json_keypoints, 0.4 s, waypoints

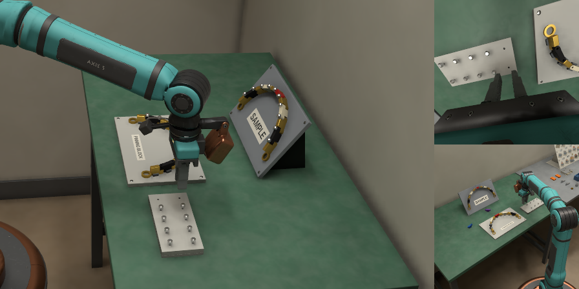R 661 -101 74, 0 1 -100, -27 96 1, 23. Camera 738 -1436 1027, 0 84 -54, 99 6 9
{"arm": {"points": [660.7, -102.3, 194.2, 666.4, -121.6, 74.0, 654.8, -80.7, 74.4]}}

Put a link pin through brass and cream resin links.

{"arm": {"points": [669.9, -134.4, 170.9, 675.8, -154.9, 50.9, 664.1, -114.0, 50.9]}}
